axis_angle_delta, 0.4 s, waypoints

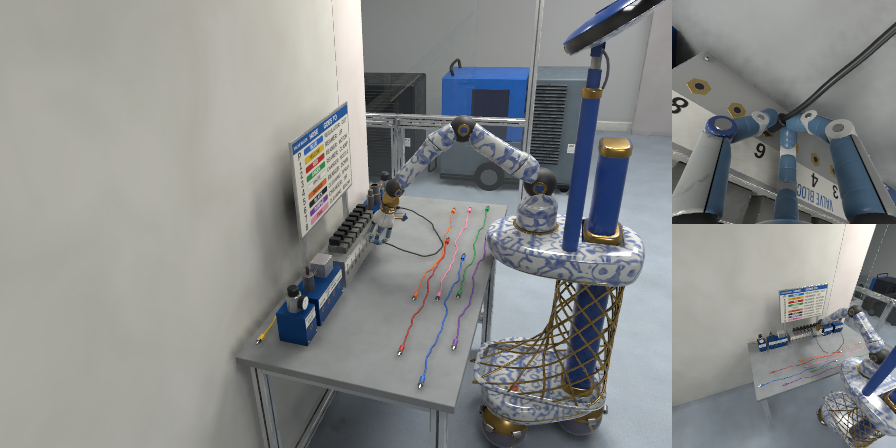R 649 117 876, 33 0 -94, -17 98 -6, 7, tips 0 -16 146, 7 7 143, -3 7 142. Base. Camera 19 1930 1928, 36 -82 -45, -93 -37 -7

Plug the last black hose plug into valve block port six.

position: -0.2 0.1 0.2; rotation: -0.39 -0.91 -0.10 0.1; gripper: 2.2; thumb: 0.0 -0.4 0.0; index: 1.1 0.3 0.3; middle: -1.4 0.4 0.4
base: 0.0 0.0 0.0
